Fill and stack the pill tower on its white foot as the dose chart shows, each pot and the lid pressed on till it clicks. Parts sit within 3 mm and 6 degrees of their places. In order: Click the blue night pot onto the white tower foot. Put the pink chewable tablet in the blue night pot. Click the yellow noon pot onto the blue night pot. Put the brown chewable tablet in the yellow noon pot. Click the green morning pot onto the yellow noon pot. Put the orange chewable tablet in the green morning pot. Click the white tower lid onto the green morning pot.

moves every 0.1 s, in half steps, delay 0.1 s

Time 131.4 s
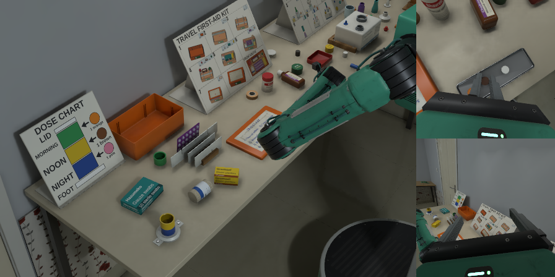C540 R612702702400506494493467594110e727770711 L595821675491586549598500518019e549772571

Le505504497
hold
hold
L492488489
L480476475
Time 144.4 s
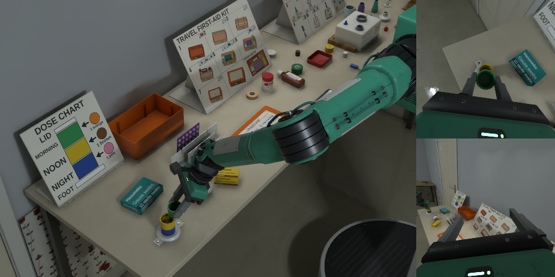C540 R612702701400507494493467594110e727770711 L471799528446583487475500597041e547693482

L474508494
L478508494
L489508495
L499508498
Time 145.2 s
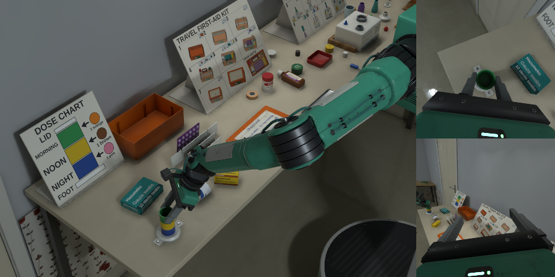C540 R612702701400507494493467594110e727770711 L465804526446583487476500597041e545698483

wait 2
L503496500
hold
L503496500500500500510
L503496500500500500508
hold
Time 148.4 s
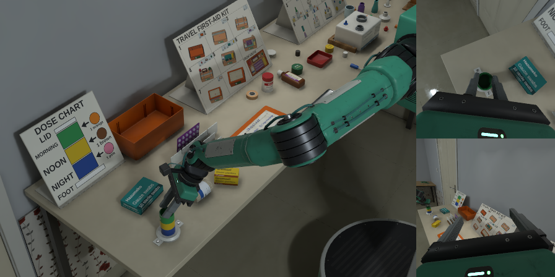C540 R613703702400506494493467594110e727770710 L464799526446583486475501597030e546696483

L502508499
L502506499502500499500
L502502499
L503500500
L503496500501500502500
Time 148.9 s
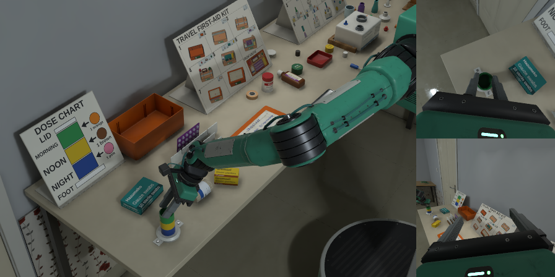C540 R612702702400507494493467594110e727770711 L464799526447583486475500597030e546696483

L502492499
L502490499
L503490500
hold
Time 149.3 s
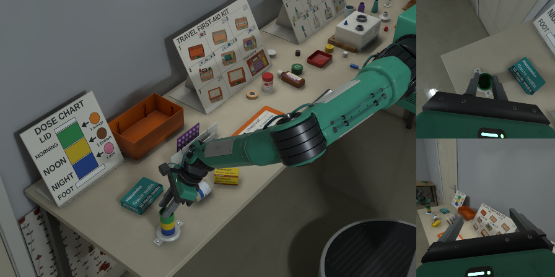C540 R612702701400507494493467594110e727770711 L464798526446583486475500597030e546695483

hold
hold
L514488510
L527478525500502500500
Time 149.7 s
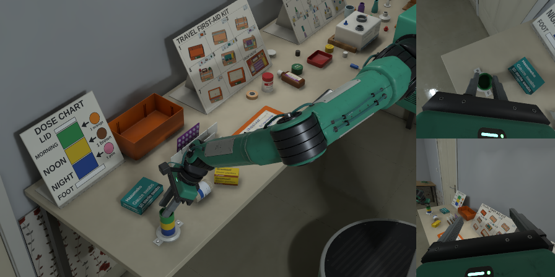C540 R612702701400507494493467594110e727770711 L464798526446583486475500597030e546695483

L551478550500510500500
L571486575499518498500
L582496591499524498500
L586502596500528500500
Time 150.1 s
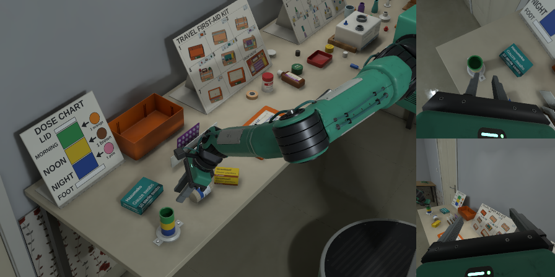C540 R612702701400507494493467594110e727770711 L476794539446583491485500599030e547692482

L587504598500532500500
L588506599499534498500
L588508599499534498500
L588508599499536498500
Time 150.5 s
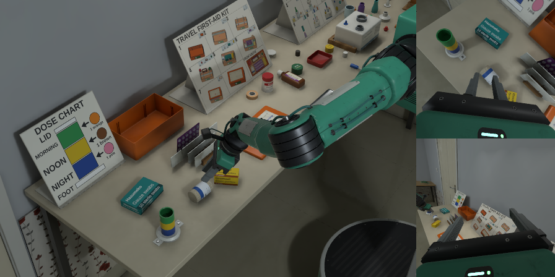C540 R612702701400507494493467594110e727770711 L495796561446584504509501600030e545697483

L588510599500538497500
L588512599500538497500
L590512598499538498500e480574537
L591512600500540500500e480576544
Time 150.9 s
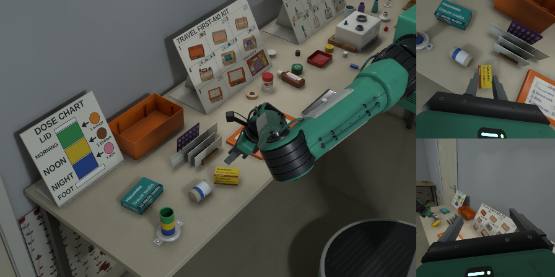C540 R612702701400507494493467594110e727770711 L514799583450585518537502593030e542711488

L589512601502540499500
L591514597500540497500
L589514596499540498500
L591516597499540498500
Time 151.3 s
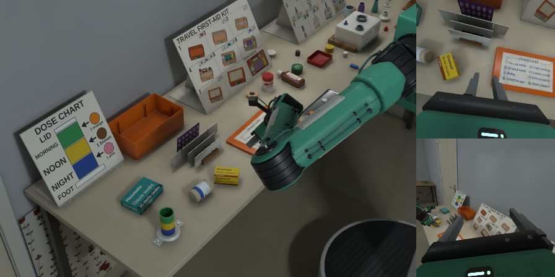C540 R612702701400507494493467594110e727769710 L534802605459585532563502578030e538729498

L591516597500538497500
L590516595500538497500
L590516595499538498500
L590518595499536498500
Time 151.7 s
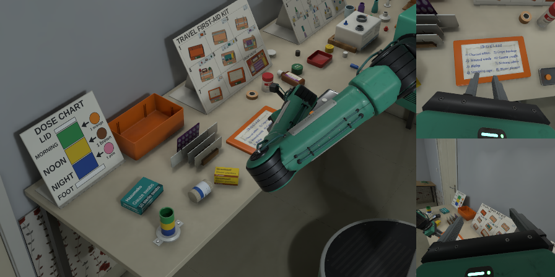C540 R612702702400507494493467594110e727769710 L554806627471586542583501556030e537747515

L592518594500534497500
L591520592500532497500
L588520592500530500500
L585520587500528500500
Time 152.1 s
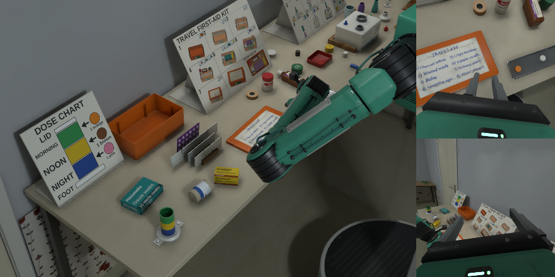C540 R612702702400507494493467594110e727769710 L574811648483587547594501533030e539761537

L574520575500524497500
L559518559500518497500
L541512540500512500500
L526508523500506500500
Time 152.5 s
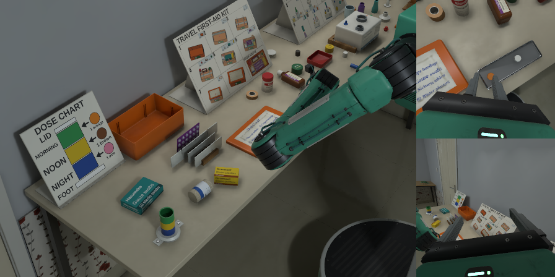C540 R612702702400507494493467594110e727769710 L588815664491587548599500517030e543768557

L513502511
L504500502502502499500
L499498498
hold
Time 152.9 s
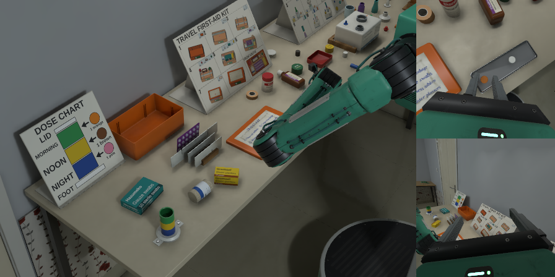C540 R612702702400506494493467594110e728769710 L591816666493587549599500515030e545769561

hold
hold
L500498497
L499500496
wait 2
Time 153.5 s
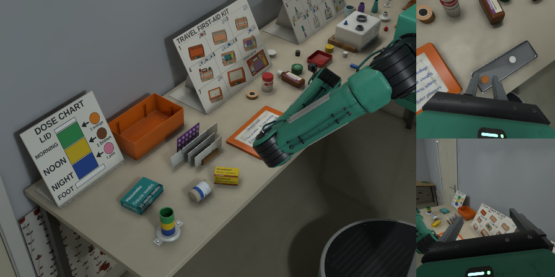C540 R612702702400506494493467594110e728769710 L590816666493587549599500515030e545769560

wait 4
L501510502e508510501
L501522504
L500520503
L500512500
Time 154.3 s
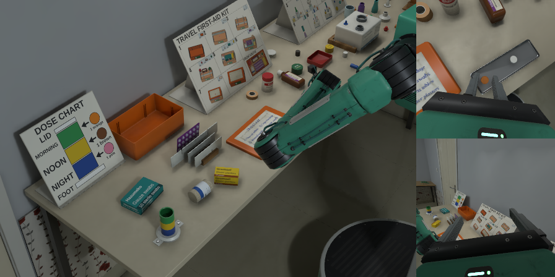C540 R612702702400506494493467594110e727770710 L591818666493587549599500515030e546771560

hold
L500500497
L499500498500500500485
hold
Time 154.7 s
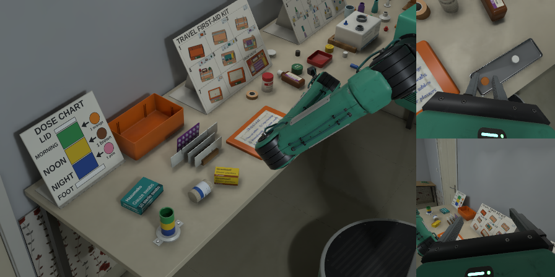C540 R612702702400506494493467594110e727770711 L590821667493587549599500515030e546771560

hold
hold
hold
L502498499500500500496
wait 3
L491486487
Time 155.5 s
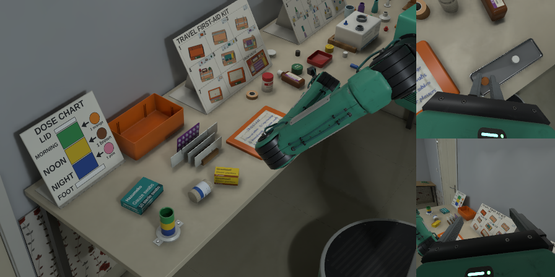C540 R612702702400506494493467594110e727770711 L590821667493587549599500515019e547771560

L479474474501498502500
L456470448501490502500
L432470426500480500500
L419472411500474500500
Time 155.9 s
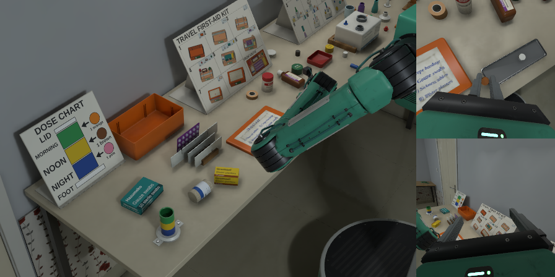C540 R612703702400506494493467594110e727770710 L583816659490587549598500520019e543768554

L412472405500470500500
L411474404500468500500
L410476402500466500500e493448397
L413478402500462500500e496444402
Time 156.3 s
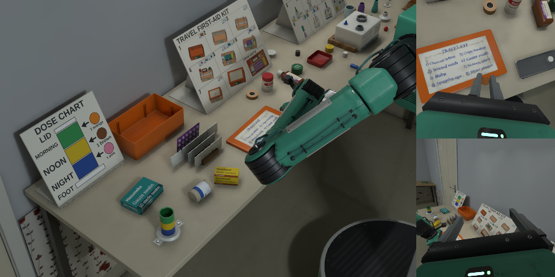C540 R612702702400506494493467594110e727770710 L564810638479587545591500542019e537757532

L413478402498462501500
L410478402498462501500
L412478401500460500500
L412480401500458500500
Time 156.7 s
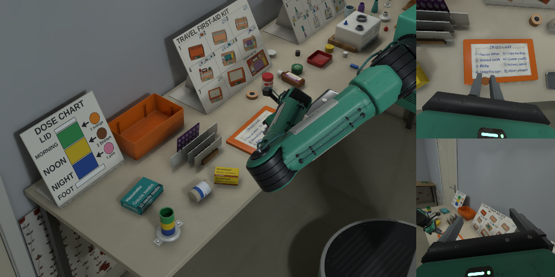C540 R612702702400506494493467594110e727770711 L544805617467587537575500566019e537743511

L413480402498458501500
L412480401498458501500
L413480400500458500500
L413482400500458500500
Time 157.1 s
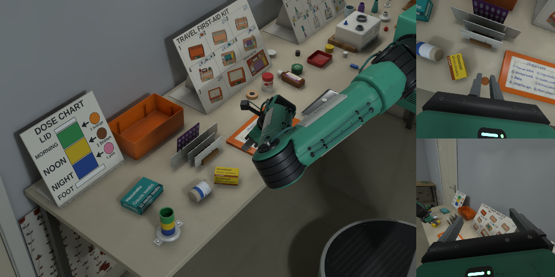C540 R612702701400507494493467594110e727770711 L524801595457587525550500587019e539724495

L413482400498458501500
L413482400498460501500
L416484400500460500500
L416486400500460500500
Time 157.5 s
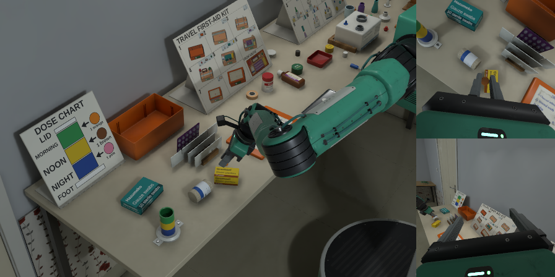C540 R612702701400507494493467594110e727770711 L504797573452587511521500598019e543707487

L415488399498462501500
L415490399498464501500
L416492400500466500500
L419496403500468500500
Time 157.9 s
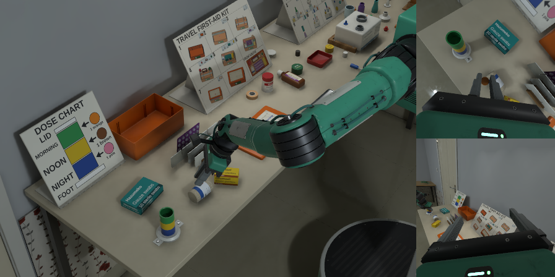C540 R612702701400507494493467594110e727770711 L485795550451587496492500600019e546697483

L421500407498470501500
L432502418498476501500
L446506435500482500500
L465506454500488500500
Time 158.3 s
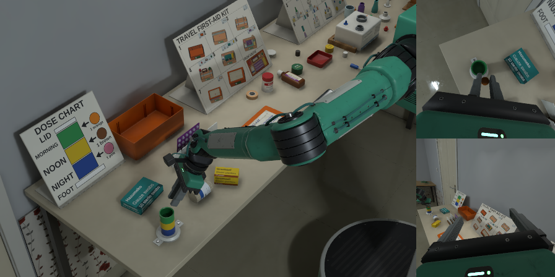C540 R612702701400507494493467594110e727770711 L468796531453587487472500596019e547695482

L480504472498492501500
L492502489
hold
L502496499
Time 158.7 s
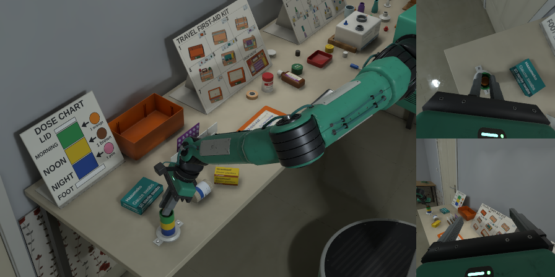C540 R612702701400507494493467594110e727770711 L464798526454587484467500594019e546696483

hold
hold
hold
L504496502
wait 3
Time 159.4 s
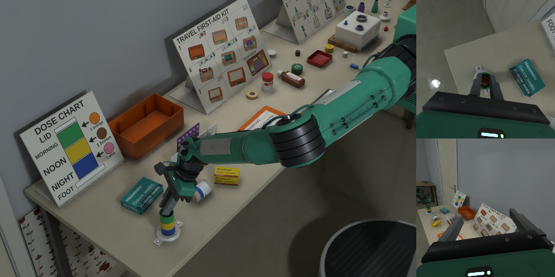C540 R612702701400507494493467594110e727770711 L464797526453587484467500594019e546696483

hold
hold
hold
L503502500
L503508500500500500510
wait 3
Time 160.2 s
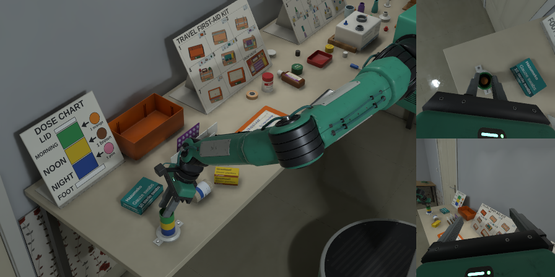C540 R612702701400507494493467594110e727770711 L464799526454587484467500594029e546697483

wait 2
L509486513
L517476530
L527474562500504500500
L538476594501506502500
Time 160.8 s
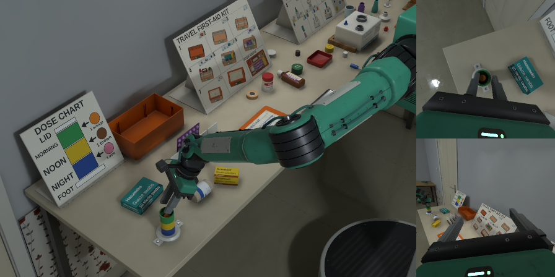C540 R612702701400507494493467594110e727770711 L465797529454587484467500594029e546697483

L542482613500508503500
L542488620500510503529
L541490623500510503500
L541490623500510503500e471574545
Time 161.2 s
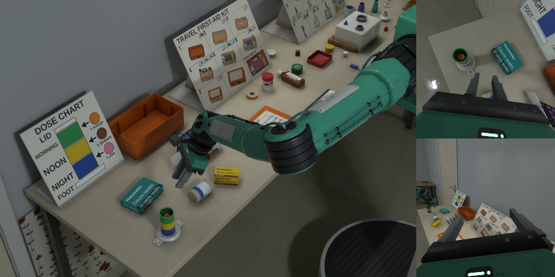C540 R612702701400507494493467594110e727770711 L474793553452586487473500596039e542706487

L544492623501512502500
L544492623501512502500
L543494622500512503500
L541494623500512503500
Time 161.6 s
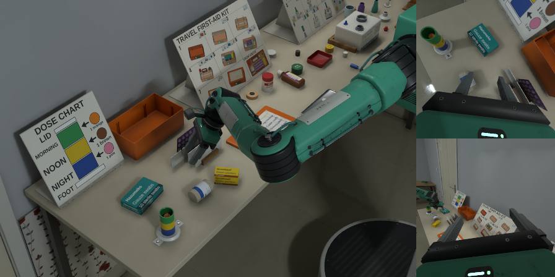C540 R612702701400507494493467594110e727770711 L483792580450586491481499598058e536722498

L544496623500514503500
L544496623500514503500
L544496623500512503500
L543496622501512502500
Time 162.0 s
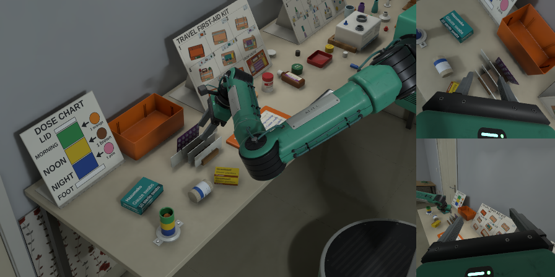C540 R612702701400507494493467594110e727770711 L492791607447585495491500600058e531738517

L543498622501514502500
L543498622501514504500
L544498623501512504500
L544498623501512502500
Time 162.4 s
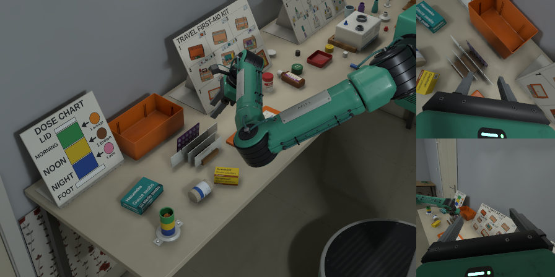C540 R612702702400507494493467594110e727770711 L501791635446584501501500600058e530748541

L543498622501512502500
L543500619500510503500
L543502619500510503500
L541502616501510502500
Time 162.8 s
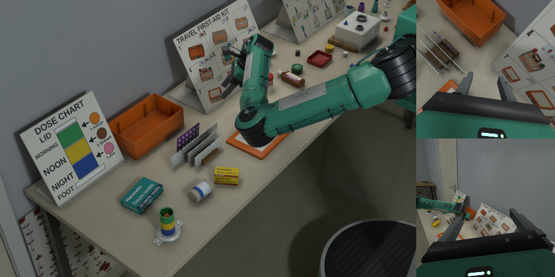C540 R612702702400507495493467594110e727770711 L510791662445583505509500600058e533752567

L537502599503508500500
L529504578501506502500
L520504552501504502500
L513502532503504500500
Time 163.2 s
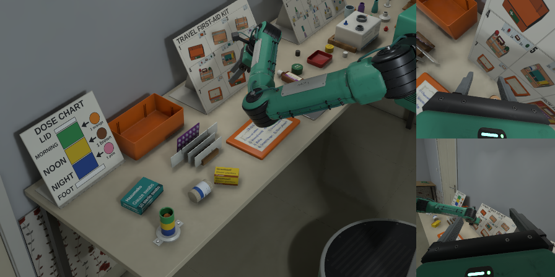C540 R612703702400506494493467594110e727770711 L518792684444582508515501599058e539752587

L505500514
hold
L499498496500500500500
hold
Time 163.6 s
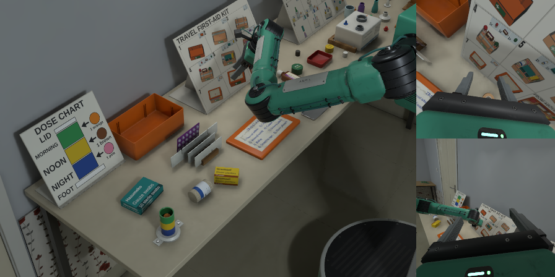C540 R612702702400506494493467594110e727770711 L520793689444582509516500599058e541752591

B500499500
B502493496
B505480490
B508466483
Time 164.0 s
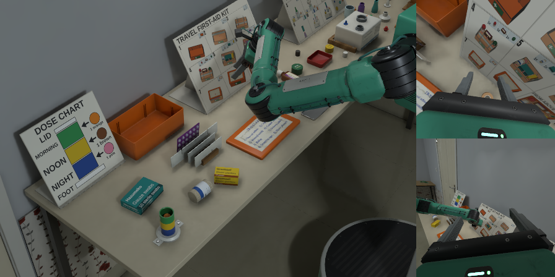C540 R614702703400507495493466594110e729770711 L521793691444582510517500598058e541752593

B511455477
B513447473
L503498500 B513443471
B513444472
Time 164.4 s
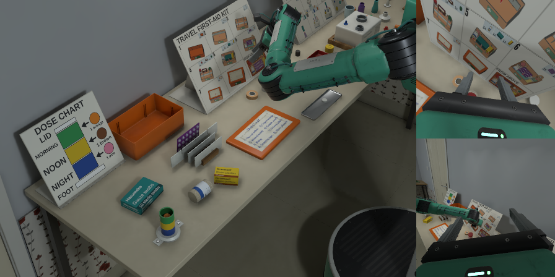C540 R635703727400507503500467594110e748770723 L542793721445582514524500597058e552752618

B512448473
B510456477
B508467483
B505480490
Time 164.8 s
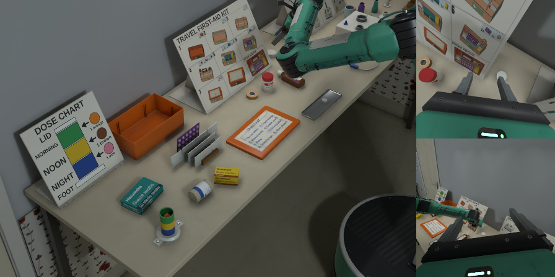C540 R659703748401506510507467594110e771770737 L565793749446582518532500595058e568752646

hold
hold
hold
hold
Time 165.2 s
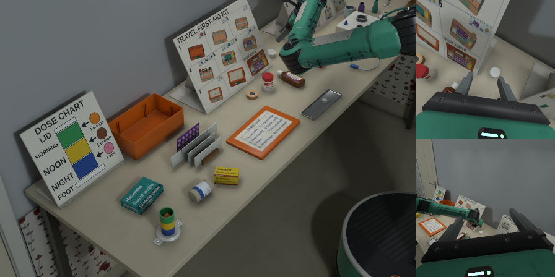C540 R661702749401507511508467594110e776770740 L567793752446582518532500595058e572752652

hold
hold
hold
hold
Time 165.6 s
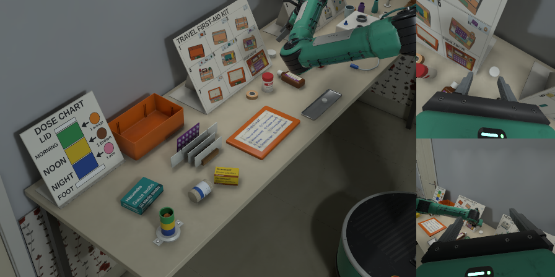C540 R662703750401506511508467594110e776770739 L568793753446582518533500595058e572752653

hold
hold
L509500506
L517506517
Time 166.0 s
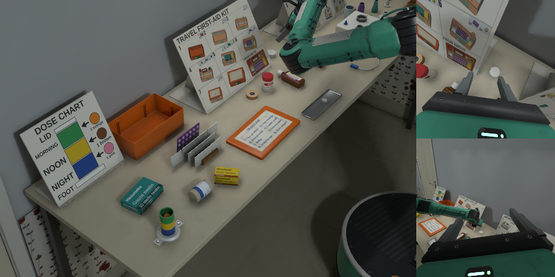C540 R661702750401506511508467594110e776770739 L568793753446582518533500595058e572752653

L520524535
L515542548
L498556548
L476562539
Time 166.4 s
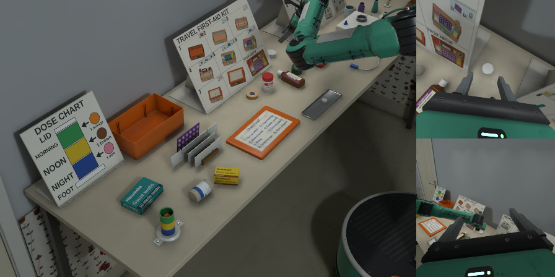C540 R661702750401506511508467594110e776770739 L571800762446582518533500595058e578753659

L462554522
L459538507
L466522497
L478512494502502499500
